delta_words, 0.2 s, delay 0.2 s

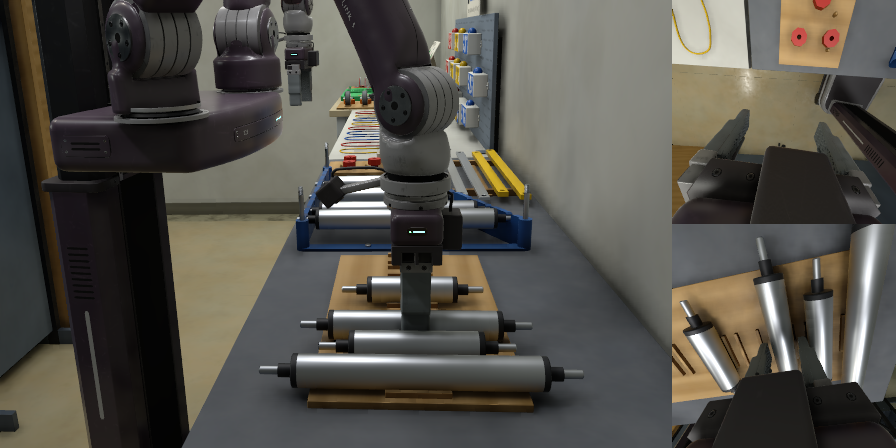R 75 290 637, 0 100 0, -8 0 -100, 40. L -91 155 1640, 0 100 0, -20 0 -98, 94. Base. Camera 325, -1 28 96, 100 3 0

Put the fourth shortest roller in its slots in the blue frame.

R left 1 down 7 tipaway 0 L right 0 B500500500
